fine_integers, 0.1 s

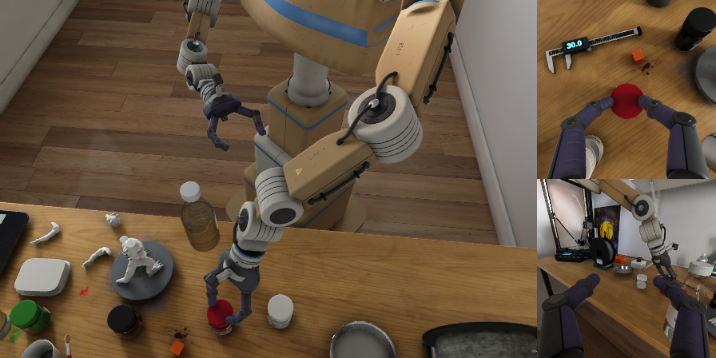R 339 107 220, 23 97 0, 97 -23 0, 75, tips 0 -46 146, 0 46 146. L 599 338 89, 52 5 -85, 9 -100 0, 35, tips 0 25 146, 0 -26 147. Camera 682 577 882, -38 -43 -82, -74 67 0
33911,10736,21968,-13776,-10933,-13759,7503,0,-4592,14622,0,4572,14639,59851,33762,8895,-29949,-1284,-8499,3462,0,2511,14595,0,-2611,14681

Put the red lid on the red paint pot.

33921,10746,21965,-13772,-10929,-13759,7458,0,-4582,14626,0,4538,14620,59802,33759,8292,-29928,-1292,-8533,1979,0,1809,14395,0,-1512,14381
